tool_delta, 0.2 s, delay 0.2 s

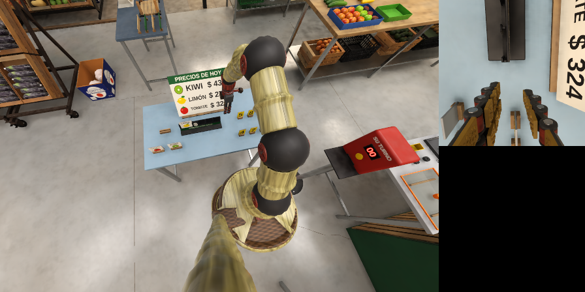R 49 849 620, -1 100 0, -23 -1 97, 32. Camera 1012, 0 93 37, 100 0 0

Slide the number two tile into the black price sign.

R394502498500499500500
